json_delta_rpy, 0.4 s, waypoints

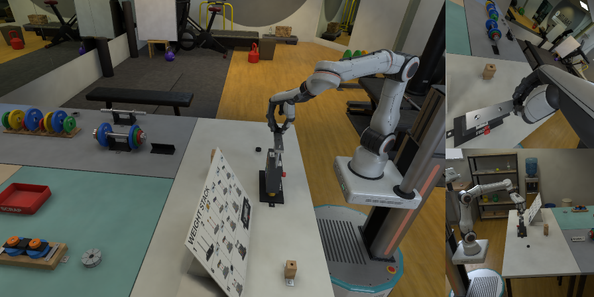R 553 188 269, 2 -2 -100, 71 -70 3, 16, tips 17 47 176, 35 80 177, 8 87 178, -14 61 79, -31 60 72. Base. Camera 690 1161 807, 7 -83 -56, -99 -10 3

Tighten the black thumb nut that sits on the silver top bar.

{"arm": {"position": {"x": -1.2, "y": -2.3, "z": 0.1}, "rotation": {"roll": -0.1, "pitch": 0.5, "yaw": -1.3}, "grip": 0.13, "thumb": {"thumb_x": 0.0, "thumb_y": -1.1, "thumb_z": 0.0}, "index": {"index_x": 0.0, "index_y": 1.1, "index_z": 0.0}, "middle": {"middle_x": -0.2, "middle_y": 1.5, "middle_z": 0.2}, "ring": {"ring_x": -0.2, "ring_y": 0.4, "ring_z": -0.5}, "little": {"little_x": 0.6, "little_y": 0.0, "little_z": 0.0}}}
